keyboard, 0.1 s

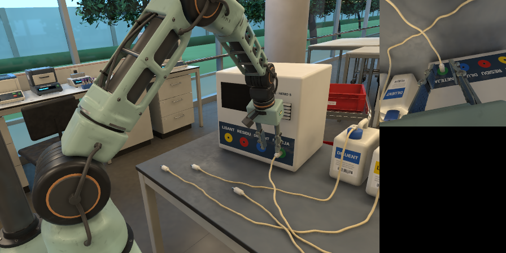R 248 397 784, 22 93 29, -78 -1 63, 37. Base. Camera 532, -3 36 93, 100 8 0

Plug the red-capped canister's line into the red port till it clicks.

> a13 s10 q7
